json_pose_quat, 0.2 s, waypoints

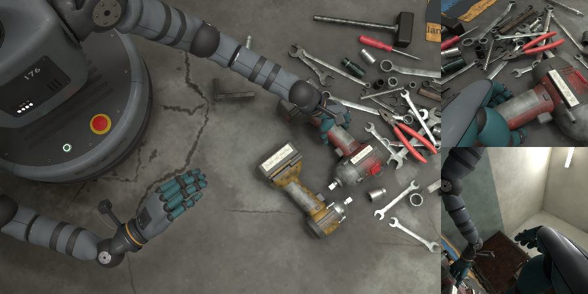R 409 124 228, 22 90 -37, -26 42 87, 96, tips 16 -12 123, 22 106 124, 4 106 125, -12 107 121, -28 101 104. L 494 507 34, 51 -23 -83, -4 -97 25, 41, tips 14 -21 124, 19 -83 125, 3 -72 125, -13 -69 122, -28 -71 109. Camera 512 130 1114, -16 11 -98, 60 80 -1
{"right": {"position": [0.409, 0.124, 0.228], "rotation": [0.164, -0.051, 0.826, 0.537], "gripper": 0.096, "thumb": [0.016, -0.012, 0.123], "index": [0.022, 0.106, 0.124], "middle": [0.004, 0.106, 0.125], "ring": [-0.012, 0.107, 0.121], "little": [-0.028, 0.101, 0.104]}, "left": {"position": [0.494, 0.507, 0.034], "rotation": [0.126, 0.956, 0.017, 0.266], "gripper": 0.041, "thumb": [0.014, -0.021, 0.124], "index": [0.019, -0.083, 0.125], "middle": [0.003, -0.072, 0.125], "ring": [-0.013, -0.069, 0.122], "little": [-0.028, -0.071, 0.109]}}

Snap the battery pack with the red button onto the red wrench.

{"right": {"position": [0.408, 0.124, 0.228], "thumb": [0.016, -0.013, 0.123], "index": [0.022, 0.105, 0.124], "little": [-0.028, 0.104, 0.102]}, "left": {"position": [0.495, 0.508, 0.037], "rotation": [0.124, 0.955, 0.016, 0.267], "gripper": 0.026, "thumb": [0.017, -0.048, 0.115], "index": [0.020, -0.061, 0.122], "middle": [0.004, -0.064, 0.123], "little": [-0.027, -0.069, 0.109]}}
